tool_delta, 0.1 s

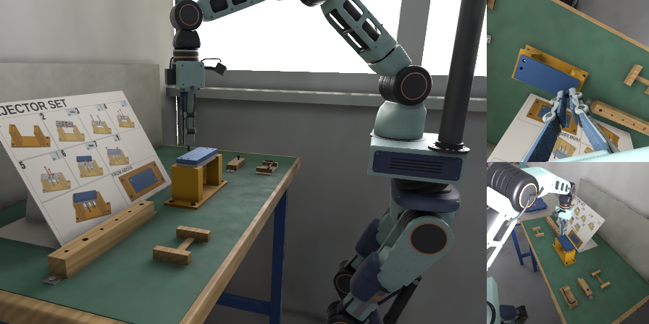R -133 179 887, 0 100 0, 37 0 -93, 9. Base. Camera 346, 0 26 97, 100 -2 0

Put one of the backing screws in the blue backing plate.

R495506509500499496491 B500500500
